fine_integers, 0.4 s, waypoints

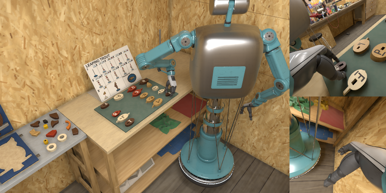R 100 -281 638, -28 3 -96, 91 34 -25, 96, tips 15 -12 123, 21 106 124, 4 106 125. L 82 334 874, -19 29 -94, 84 54 0, 24, tips 15 -20 124, 15 -74 126, 6 -43 74. Base. Camera -1357 380 1950, 79 7 -61, 6 -100 -5
9961,-28120,63766,-16577,-23614,1926,9600,1506,-1200,12308,2120,10565,12425,406,10621,12530,8228,33422,87398,-13554,-24773,-2390,2417,1535,-1964,12447,1521,-7437,12568,643,-4325,7374,0,0,0

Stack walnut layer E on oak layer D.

9965,-28103,63761,-16578,-23614,1928,9600,1501,-1190,12311,2123,10560,12426,403,10617,12532,8246,33465,87215,-13439,-24836,-2370,1684,1546,-2448,12447,1527,-6822,12564,642,-4330,7390,-2,0,3
